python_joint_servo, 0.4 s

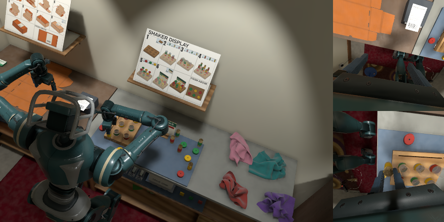R joints 99 22 -97 117 -84 83 -15, 343 -30 149, 0 0 -100, 95 32 0, 25. L joints 109 79 -78 117 -71 115 -137, 332 361 302, 0 0 -100, 0 -100 0, 110. Torso joints 331. Base. Camera -507 -572 1566, 62 16 -77, 39 -91 12
right.servo_j([1.730, 0.392, -1.691, 2.039, -1.466, 1.450, -0.265])
right.gripper.move(0.025)
left.servo_j([1.910, 1.381, -1.364, 2.047, -1.242, 2.012, -2.394])
left.gripper.move(0.110)
torso.move(0.331)
base.move(0.000, 0.000, 0.000)

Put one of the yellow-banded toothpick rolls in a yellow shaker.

right.servo_j([1.801, 0.388, -1.637, 1.774, -1.358, 1.549, -0.518])
right.gripper.move(0.020)
left.servo_j([1.909, 1.381, -1.365, 2.047, -1.243, 2.011, -2.394])
